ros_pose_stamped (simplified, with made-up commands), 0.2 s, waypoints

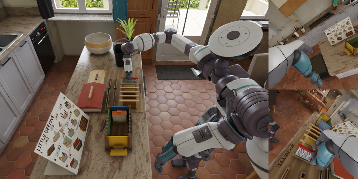R 578 -392 1086, 0 0 -100, 17 99 0, 0, tips 24 43 133, 28 70 135, 9 54 88. L 526 543 1492, 0 0 -100, -100 0 0, 119, tips 21 14 152, 30 -130 154, 6 -130 154. Base. Camera 712 767 1986, -12 -74 -66, -99 14 2
right_pose: {position: {x: 0.5784, y: -0.3916, z: 1.0860}, orientation: {x: 0.085, y: 0.996, z: -0.001, w: 0.002}}
right_gripper: {position: 0.0000}
right_thumb: {thumb_x: 0.0244, thumb_y: 0.0427, thumb_z: 0.1333}
right_index: {index_x: 0.0275, index_y: 0.0695, index_z: 0.1353}
right_middle: {middle_x: 0.0087, middle_y: 0.0539, middle_z: 0.0882}
left_pose: {position: {x: 0.5259, y: 0.5428, z: 1.4922}, orientation: {x: 0.706, y: -0.708, z: -0.001, w: 0.000}}
left_gripper: {position: 0.1190}
left_thumb: {thumb_x: 0.0214, thumb_y: 0.0137, thumb_z: 0.1519}
left_index: {index_x: 0.0299, index_y: -0.1296, index_z: 0.1536}
left_middle: {middle_x: 0.0058, middle_y: -0.1301, middle_z: 0.1545}
base: {forward: 0.0000, left: 0.0000, turn_left: 0.000}

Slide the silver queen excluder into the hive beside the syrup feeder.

right_pose: {position: {x: 0.5799, y: -0.3871, z: 1.1230}, orientation: {x: 0.085, y: 0.996, z: -0.001, w: 0.001}}
right_thumb: {thumb_x: 0.0254, thumb_y: 0.0488, thumb_z: 0.1303}
right_index: {index_x: 0.0286, index_y: 0.0637, index_z: 0.1323}
right_middle: {middle_x: 0.0087, middle_y: 0.0538, middle_z: 0.0842}
left_pose: {position: {x: 0.5256, y: 0.5431, z: 1.4923}, orientation: {x: 0.706, y: -0.708, z: -0.001, w: 0.000}}
